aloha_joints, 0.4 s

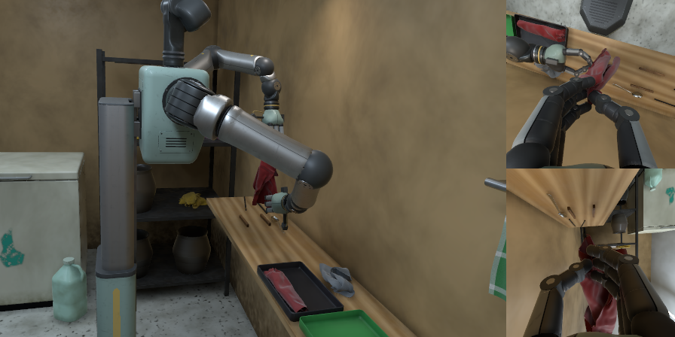R joints 66 28 -111 94 2 16 -32, 460 140 187, -1 94 -33, -100 -1 -1, 0, tips 0 -6 143, 23 3 145, 0 10 146, -23 5 145. L joints 127 50 -115 122 -69 25 82, 455 192 395, 0 -21 -98, -17 96 -21, 0, tips 0 5 143, 23 -3 145, 0 -11 147, -23 -4 145. Torso joints 931. Base. Camera -110 -1334 691, 30 93 -23, 95 -29 6
[2.208, 0.879, -2.012, 2.122, -1.203, 0.437, 1.439, 0.00, 0.000, 0.005, 0.143, 0.023, -0.003, 0.145, 0.000, -0.011, 0.147, -0.023, -0.004, 0.145, 1.158, 0.491, -1.943, 1.634, 0.039, 0.274, -0.561, 0.00, 0.000, -0.006, 0.143, 0.023, 0.003, 0.145, 0.000, 0.010, 0.146, -0.023, 0.005, 0.145, 0.931, 0.000, 0.000, 0.000]

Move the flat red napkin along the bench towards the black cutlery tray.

[2.201, 0.890, -2.021, 2.131, -1.188, 0.420, 1.198, 0.00, 0.000, 0.000, 0.141, 0.023, -0.003, 0.144, 0.000, -0.003, 0.144, -0.023, -0.005, 0.145, 1.272, 0.607, -1.944, 1.783, -0.069, 0.229, -0.513, 0.00, 0.000, -0.002, 0.141, 0.023, 0.003, 0.145, 0.000, 0.004, 0.144, -0.023, 0.006, 0.145, 0.931, 0.000, 0.000, 0.000]
